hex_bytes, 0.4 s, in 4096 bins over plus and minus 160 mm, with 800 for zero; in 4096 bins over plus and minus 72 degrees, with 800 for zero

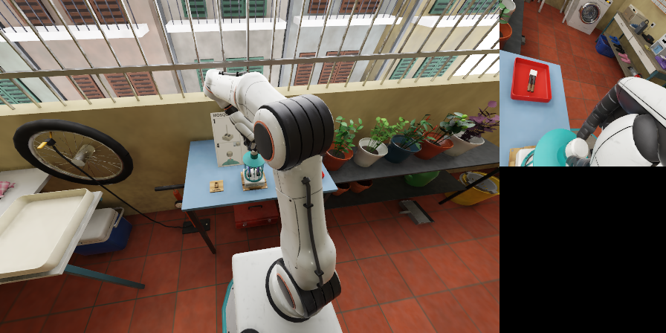R 21 502 546, 0 100 1, 90 1 -43, 13, tips 23 43 176, 22 90 178, 9 64 89, -15 61 79, -31 59 73. Base. Head -9 49. Camera 1615, 0 75 66, 100 0 0

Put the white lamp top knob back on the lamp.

809810814800805D2AFFF800800800800800800800800800800800800800800800800800800800800
